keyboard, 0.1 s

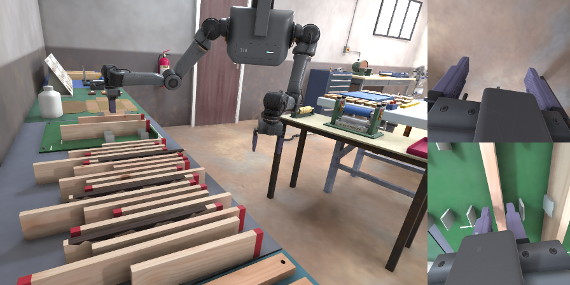R -540 372 1383, 0 100 0, 49 0 -87, 26. L 254 393 1000, 0 100 0, -100 0 7, 94. Base. Camera 489, 3 35 93, 100 -7 0

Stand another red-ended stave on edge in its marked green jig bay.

R> d4 s6 q4
